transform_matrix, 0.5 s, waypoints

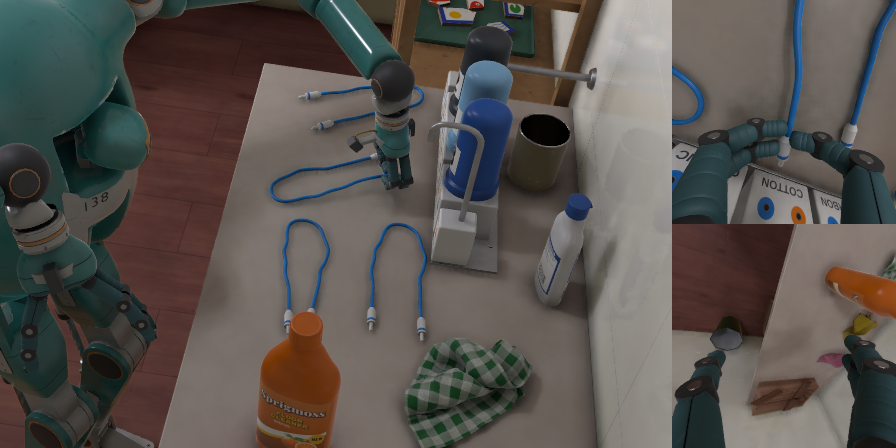R 346 -335 285, 41 -12 -90, 74 62 25, 126, tips 0 -75 146, 12 74 147, -12 74 147. L 471 401 23, 8 9 -99, -71 71 0, 4, tips 0 14 129, 12 -4 131, -12 -11 131. Camera 861 -944 1309, -24 66 -71, 90 43 9
right matrix: -0.535 0.740 0.408 0.346 0.771 0.625 -0.122 -0.335 -0.345 0.250 -0.905 0.285; gripper: 0.126; thumb: 0.000 -0.075 0.146; index: 0.012 0.074 0.147; middle: -0.012 0.074 0.147
left matrix: -0.704 -0.705 0.083 0.471 -0.700 0.709 0.086 0.401 -0.120 0.003 -0.993 0.023; gripper: 0.004; thumb: 0.000 0.014 0.129; index: 0.012 -0.004 0.131; middle: -0.012 -0.011 0.131

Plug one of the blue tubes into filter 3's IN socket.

right matrix: -0.535 0.740 0.408 0.346 0.771 0.625 -0.122 -0.335 -0.345 0.250 -0.905 0.284
left matrix: -0.873 -0.472 0.124 0.506 -0.478 0.878 -0.027 0.371 -0.096 -0.082 -0.992 0.046; gripper: 0.000; thumb: 0.000 0.002 0.122; index: 0.012 0.006 0.125; middle: -0.012 -0.001 0.125
